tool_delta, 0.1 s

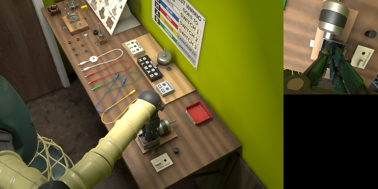R 3 1166 663, 0 100 -1, 48 0 -88, 8. Camera 1246, -2 80 60, 100 2 0

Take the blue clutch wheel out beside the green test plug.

R500500496500500500493
